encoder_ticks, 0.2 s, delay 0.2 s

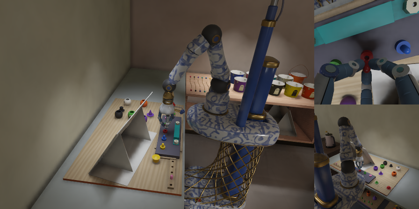R joints -55 25 -31 134 28 27 -42, 351 145 84, 0 0 -100, 74 68 0, 8, tips 0 -12 146, 11 6 146, -10 6 146. Torso joints 556. Base. Camera 309 1219 787, 8 -88 -47, -99 -12 6
1426,2331,1691,3571,2370,2361,1567,8,0,-12,146,11,6,146,-10,6,146,556,0,0,2048

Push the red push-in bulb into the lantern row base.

1432,2355,1699,3573,2413,2342,1529,0,0,0,139,-5,-3,136,5,-2,137,555,0,0,2048
